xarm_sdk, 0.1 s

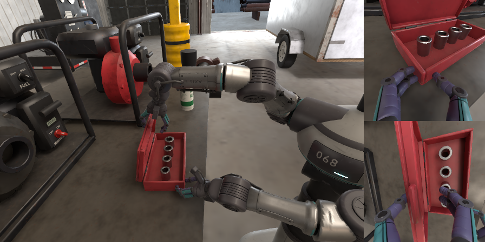R 392 -389 149, 13 -28 -95, -75 60 -28, 44, tips 0 -29 96, 8 27 97, -8 27 97. L 394 -245 21, 21 -85 -48, -97 -24 0, 23, tips 0 17 96, 8 -20 97, -8 -14 97. Camera 596 53 473, -48 -69 -54, -80 60 -5
right.set_servo_cartesian([392.4, -388.7, 149.2, -163.6, -7.3, -130.7])
right.set_gripper_position(454)
right.move_thumb(0.0, -28.8, 96.2)
right.move_index(7.6, 27.2, 96.9)
right.move_middle(-7.6, 26.8, 96.8)
left.set_servo_cartesian([393.7, -244.7, 21.4, 179.9, -61.0, -76.2])
left.set_gripper_position(234)
left.move_thumb(0.0, 17.3, 96.1)
left.move_index(7.6, -19.6, 96.9)
left.move_middle(-7.6, -14.2, 96.7)

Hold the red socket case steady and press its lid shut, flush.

right.set_servo_cartesian([370.5, -370.4, 147.7, -168.0, -6.0, -129.7])
right.set_gripper_position(439)
right.move_thumb(0.0, -26.9, 96.2)
right.move_index(7.6, 27.4, 96.9)
right.move_middle(-7.6, 26.5, 96.8)
left.set_servo_cartesian([393.5, -245.7, 21.2, 179.8, -61.0, -76.1])
left.set_gripper_position(78)
left.move_thumb(0.0, 9.9, 94.2)
left.move_index(7.6, -12.6, 95.9)
left.move_middle(-7.6, -8.5, 95.2)
